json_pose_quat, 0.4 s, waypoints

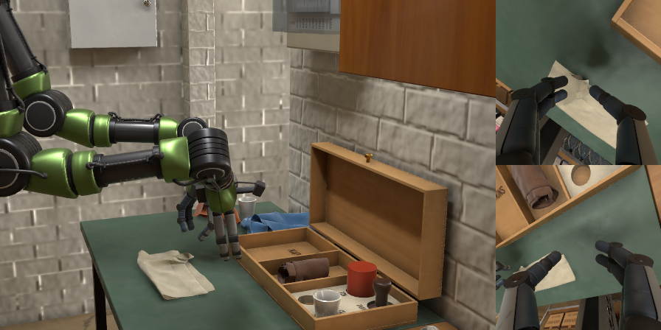R 511 -256 148, 22 13 -97, -34 -92 -20, 51, tips 0 -35 145, 12 33 147, -12 33 147. L 523 42 80, -16 25 -96, 44 -85 -29, 32, tips 0 25 145, 12 -24 147, -12 -24 147. Base. Camera 109 -1396 586, 35 91 -23, 93 -36 0
{"right": {"position": [0.511, -0.256, 0.148], "rotation": [0.085, -0.974, 0.184, -0.098], "gripper": 0.051, "thumb": [0.000, -0.035, 0.145], "index": [0.012, 0.033, 0.147], "middle": [-0.012, 0.033, 0.147]}, "left": {"position": [0.523, 0.042, 0.080], "rotation": [0.141, -0.960, -0.236, 0.048], "gripper": 0.032, "thumb": [0.000, 0.025, 0.145], "index": [0.012, -0.024, 0.147], "middle": [-0.012, -0.024, 0.147]}, "base": [0.000, 0.000, 0.000]}

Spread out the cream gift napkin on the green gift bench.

{"right": {"thumb": [0.000, -0.035, 0.146], "middle": [-0.012, 0.034, 0.147]}, "left": {"position": [0.526, 0.034, 0.051], "rotation": [0.155, -0.894, -0.413, 0.075], "middle": [-0.012, -0.023, 0.147]}}
